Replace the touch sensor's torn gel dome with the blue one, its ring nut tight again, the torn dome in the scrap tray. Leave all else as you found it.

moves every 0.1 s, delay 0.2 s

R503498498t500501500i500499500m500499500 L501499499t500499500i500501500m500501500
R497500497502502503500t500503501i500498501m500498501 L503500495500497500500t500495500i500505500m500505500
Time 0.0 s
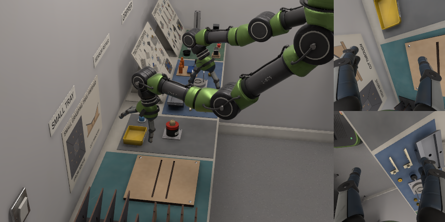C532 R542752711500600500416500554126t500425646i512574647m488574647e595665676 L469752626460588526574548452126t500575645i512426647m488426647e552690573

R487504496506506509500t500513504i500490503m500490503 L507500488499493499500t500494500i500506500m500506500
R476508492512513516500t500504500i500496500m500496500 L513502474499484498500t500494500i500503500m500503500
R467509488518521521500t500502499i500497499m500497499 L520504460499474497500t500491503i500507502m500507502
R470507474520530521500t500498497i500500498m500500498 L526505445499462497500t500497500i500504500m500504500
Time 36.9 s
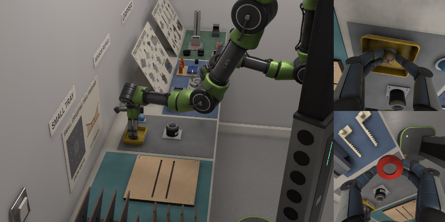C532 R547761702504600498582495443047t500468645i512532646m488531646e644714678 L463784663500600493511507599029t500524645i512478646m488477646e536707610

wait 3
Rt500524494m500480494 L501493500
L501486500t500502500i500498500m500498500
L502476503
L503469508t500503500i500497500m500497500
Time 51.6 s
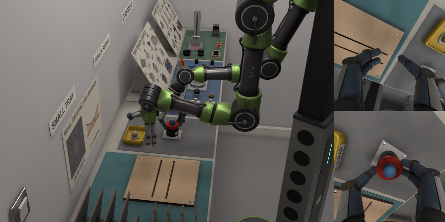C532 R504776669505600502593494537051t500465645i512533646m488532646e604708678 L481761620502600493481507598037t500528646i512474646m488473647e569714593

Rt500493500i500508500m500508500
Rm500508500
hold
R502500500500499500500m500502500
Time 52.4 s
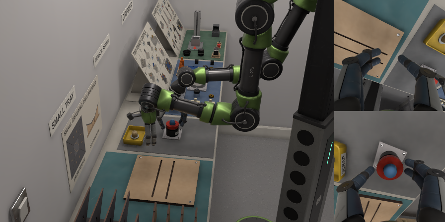C532 R504776669505600502592495538067t500457645i512541646m488541646e604708678 L481761620502600493481507598037t500528646i512474646m488473647e569714593

R500498500499427500500
R500498499499421501500
R500498499498419501500
R501498499498417500500
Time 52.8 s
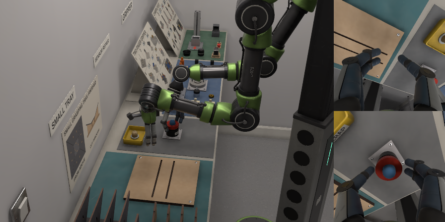C532 R505776669503600506545493589067t500457645i512541646m488541646e596705680 L481761620502600493481507598037t500528646i512474646m488473647e569714593

R501498499498417499500
R502498500499417499500
R502498500499417499500
R503498500499417499500
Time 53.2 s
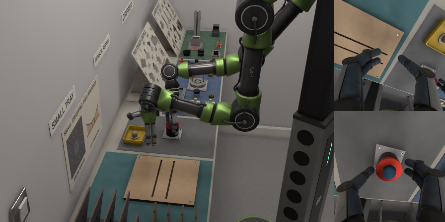C532 R504776669497600505460494591067t500457645i512541646m488541646e582697680 L481761620502600493481507598037t500528646i512474646m488473647e569714593

R503497500500417498500
R503497500500418498500
R503498500501417498500
R503498501501417499500
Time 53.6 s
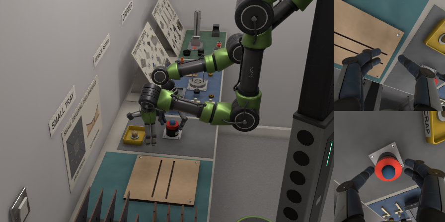C532 R504776669494600501404494527067t500457645i512541646m488541646e571688677 L481761620502600493481507598037t500528646i512474646m488473647e569714593

R503498501501417500500
R503499501502417500500
R502499501502417500500
R502499501502417500500
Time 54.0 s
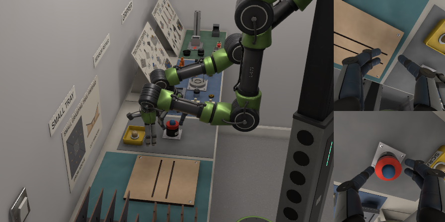C532 R504776669495600495418494443067t500457645i512541646m488541646e573689671 L481761620502600493481507598037t500528646i512474646m488473647e569714593

R501499502502417501500
R501499502502417501500
R501498502502417501500
R501498501501417502500
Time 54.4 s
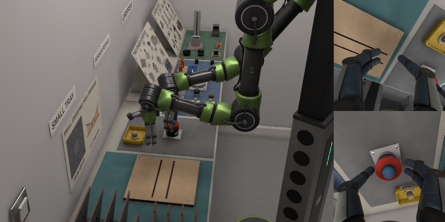C532 R504776669500600493492493401067t500457645i512541646m488541646e585699670 L481761620502600493481507598037t500528646i512474646m488473647e569714593

R501498501501417502500
R501499501500417502500
R500498501501425503500
R499498501500435503500t500503500i500497500m500497500
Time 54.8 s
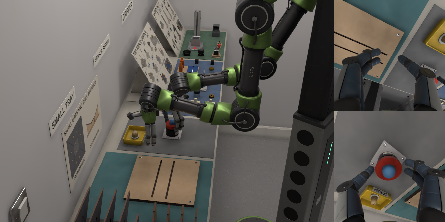C532 R505776669506600496572493431067t500457645i512541646m488541646e599706673 L482761620502600493481507598037t500528646i512474646m488473647e569714593

R498498501500455504500t500511500i500489500m500489500
R499499501500473503500t500512500i500488500m500488500
Rt500505499i500496500m500496500
R501499500500496501500t500514497i500490499m500490499
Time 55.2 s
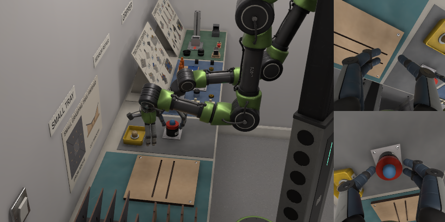C532 R504776669505600500598495482051t500465645i512534646m488534646e604708676 L481761620502600493481507598037t500528646i512474646m488473647e569714593

R501499500500510500500t500524493i500481496m500482496
R501499500500526500500t500527491i500477494m500478494
R502499500499546500500t500528490i500476493m500476493
R502499500500561500500i500476494m500476494
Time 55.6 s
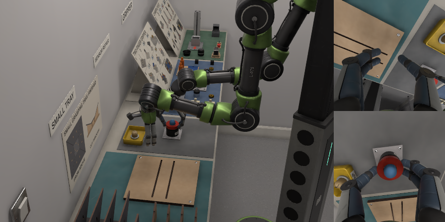C532 R504776669505600499597495477047t500468645i512532646m488532646e604708675 L481761620502600493481507598037t500528646i512474646m488473647e569714593

R502499500500573500500t500528491i500477494m500477494
R502499500501579500500
R502499500501582501500
R502499500502583500500
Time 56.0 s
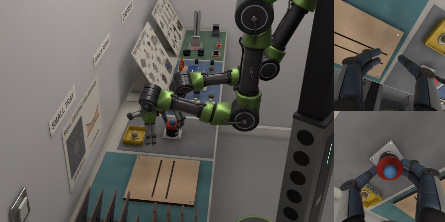C532 R504776669504600495560494420047t500468644i512532646m488531646e597705672 L481761620502600493481507598037t500528646i512474646m488473647e569714593

R502499500501584500500
R502499500501584499500
R501499499501584499500
R501499499501583498500
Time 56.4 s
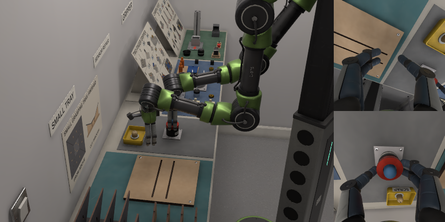C532 R505776669498600494476494403047t500468644i512532646m488531646e584697670 L482761620501600493481507598037t500528646i512474646m488473647e569714593

R501499499500583499500t500527492i500479495m500479495
R501499499500583499500
R501499499499584499500
R501499499499584499500
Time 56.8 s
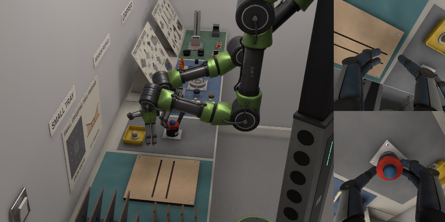C532 R505776669494600498410494457047t500467645i512531646m488531646e572688672 L482761620501600493481507598037t500528646i512474646m488473647e569714593

R500499499499584499500
R500499499499584500500
R500499499499584500500
R500499499498584501500
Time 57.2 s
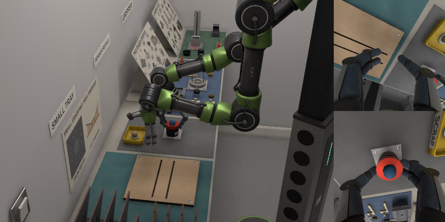C532 R505776669495600504410494543047t500467645i512531646m488531646e572689677 L482761620502600493481507598037t500528646i512474646m488473647e569714593

R500499500498584501500
R500499500498584501500
R500499500499584501500
R500499500499584501500
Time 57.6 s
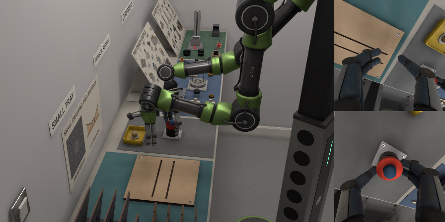C532 R505776669499600506476494597047t500467645i512531646m488531646e585699680 L482761620502600493481507598037t500528646i512474646m488473647e569714593

R500499500499583502500
R500499501499582502500t500525493i500481495m500481495
R500499500499575502500t500512497i500491498m500491498
R500499500500566502500t500499500i500500501m500501500
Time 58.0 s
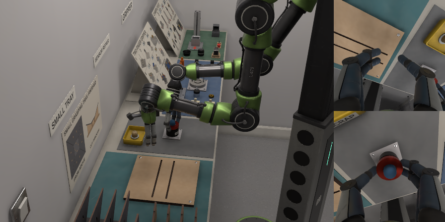C532 R504776669505600505560493580047t500467645i512531646m488531646e598706680 L481761620502600493481507598037t500528646i512474646m488473647e569714593

R500499500500549502500t500499500i500502500m500502500
Rt500498500i500503500m500503500
R500499500500514502500t500497500i500504500m500503500
Rt500492500i500508500m500509500
